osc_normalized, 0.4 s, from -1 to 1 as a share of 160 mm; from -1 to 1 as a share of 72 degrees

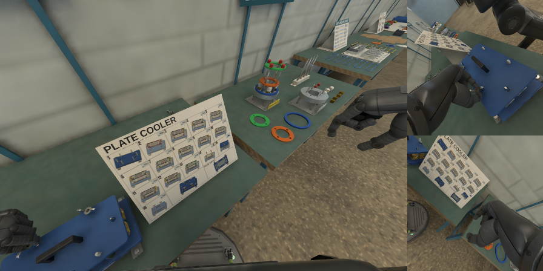R 264 -329 313, 0 0 -100, 70 71 0, 25, tips 15 19 124, 15 74 125, 6 43 74, -10 40 66, -22 39 60. L 130 420 115, 1 -3 -100, -33 94 -3, 6, tips 16 -32 124, 16 -59 126, 7 -45 62, -10 -43 56, -22 -42 51. Base. Head -3 46. Camera 86 -4 537, 67 -3 -74, -5 -100 0

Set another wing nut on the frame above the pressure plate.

[0.000, 0.000, 0.000, 0.000, 0.000, 0.000, 0.50, 0.000, 0.000, 0.000, 0.000, 0.000, 0.000, 0.000, 0.000, 0.000, 0.000, 0.000, 0.000, 0.000, 0.000, 0.000, -0.002, -0.001, -0.017, 0.000, 0.000, 0.000, 0.81, -0.009, 0.090, 0.023, -0.010, -0.097, 0.024, 0.000, 0.000, 0.000, 0.000, 0.000, 0.000, 0.000, 0.000, 0.000, 0.000, 0.000, 0.000, 0.000, 0.000]
